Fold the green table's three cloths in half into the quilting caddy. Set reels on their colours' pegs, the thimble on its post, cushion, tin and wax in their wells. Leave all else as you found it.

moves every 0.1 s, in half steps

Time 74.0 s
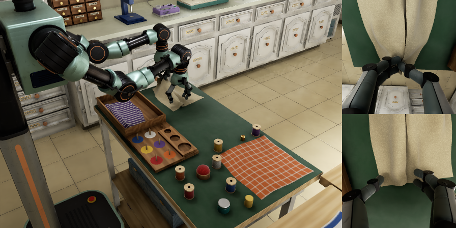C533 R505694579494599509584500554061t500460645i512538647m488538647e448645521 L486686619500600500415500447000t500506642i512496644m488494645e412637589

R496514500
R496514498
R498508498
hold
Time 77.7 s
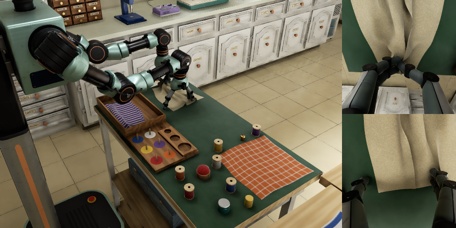C533 R504700579494599511584499554126t500427645i512570646m488574645e448646520 L487692619500600500415500447000t500506642i512496644m488494645e412637589

Rt500502501m500487504 L498504496
R491508495 L498504496
R491508495m500487504 L500504496
L500504498
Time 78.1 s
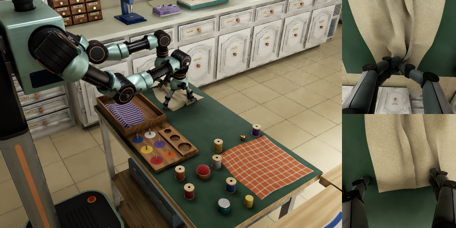C533 R504699579494599511584499554125t500428646i512570646m488572646e447646520 L487693618500600500415500447000t500506642i512496644m488494645e412637589

R491508495 L500504498
R489508493m500487503 L498504498
L498504498
Rm500488503 L498506498
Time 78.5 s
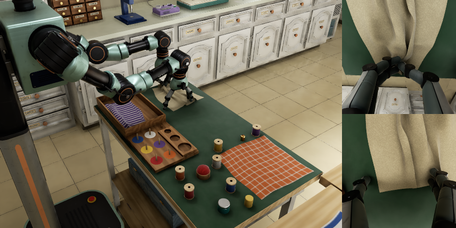C533 R504699578495599511584499554123t500430646i512570646m488569647e447647520 L487695618500600500415500447000t500506642i512496644m488494645e412637589

R491506495 L498504498
R489506493m500490503 L500504498
L500504498
Rt500498499m500491503 L498504498
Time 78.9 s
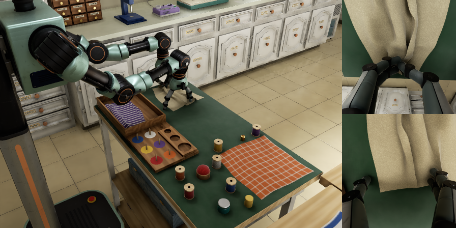C533 R503699578495599511584499554122t500430646i512570646m488569647e446647520 L487696618500600500415500447000t500506642i512496644m488494645e412637589

R491508495 L498504496
R489506495t500497499m500492503 L498506496
R491506495
hold
hold
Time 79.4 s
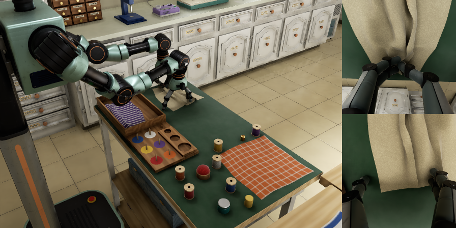C533 R503699578495599511584498554125t500428645i512570646m488570647e445648520 L487697618500600500415500447000t500506642i512496644m488494645e412637589

R494500497t500509500i500491500m500490500 Lt500487493i500512494m500512494
R494492497t500513500i500487500m500488499 Lt500497499i500501499m500502498
R494484497t500512500i500488500m500490499 Lt500509503i500489502m500491501
R496478498498500502500t500508500i500488500m500489500 Lt500514504i500486502m500487502
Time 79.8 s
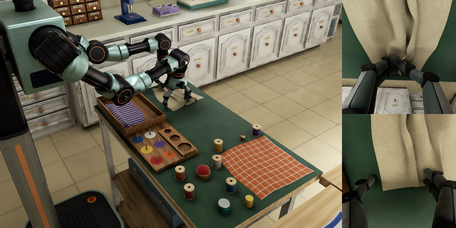C533 R502697578494599510584500554100t500440646i512558646m488558647e445648520 L487698618500600500415500447002t500510643i512491645m488490645e412637589

R498478498496500502500t500505500i500488500m500488500 Lt500516504i500486502m500487502
R500478500496500504500t500505500i500488500m500488500 Lt500508502i500492501m500493501
R500480500496500504500t500506500i500488500m500489500 L498496498t500502500i500497500
R498482498495500505500t500508500i500488500m500488500 L498492498
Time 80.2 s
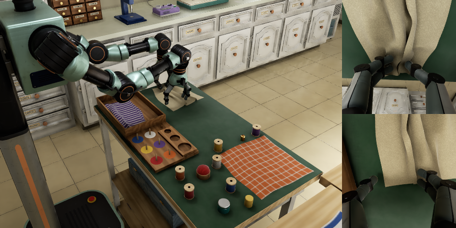C533 R502693578491599507584504553080t500447646i512543646m488545647e447645521 L487697618500600500415500447022t500520646i512481647m488481647e412637589

R498486498495500505500t500509500i500488500m500488500 L498488498
R498490498495500507500t500509500i500488500m500488500 L498488498498500502500
R495494495493500507500t500509500i500488500m500488500 L498488500
R491494491491500507500t500509500i500488500m500488500 L498486500
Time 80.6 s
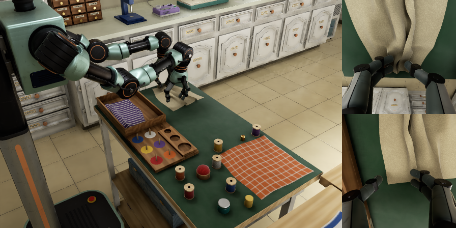C533 R502692577486599502584511553055t500458646i512529647m488530647e450642523 L487695618499600499415499447022t500520645i512481647m488481647e413636589

R486496487491500509500t500511500i500488500m500488500 L498486498498500502500
R486494486491500509500t500512500i500495500m500495500 L498486498
R486496484491500507500t500512500i500495500m500495500 L496486500
R486498484491498507500t500513500m500496500 L496488498500500502500
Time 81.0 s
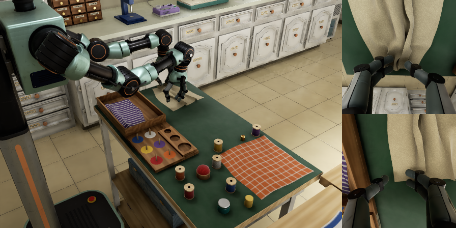C533 R499691574480598495583520552032t500472646i512521647m488522647e452641523 L487692618498600498415497447022t500520645i512481647m488481647e413635590

R486498486491498509500t500503499i500496499m500496499 L498490498498500502500
R488498487493500507500t500509496i500491497m500490497 L498490498498500502500
R493498491t500503499i500499499m500498499 L496492498498500502500
R496498496498500502500t500510498i500496499m500495499 L494490499498500502500
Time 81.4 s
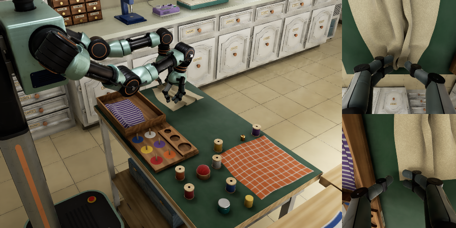C533 R497691572476597491582525551018t500480644i512515645m488515645e452640523 L487691618496600497415495447022t500520645i512481647m488481647e414634590

Rt500513497i500493498m500493498 L492490497
Rt500497501i500503501m500503501 L489492495498500502500
Rt500495503i500506502m500506502 L487494495
Rt500493503 L487494495500500502500
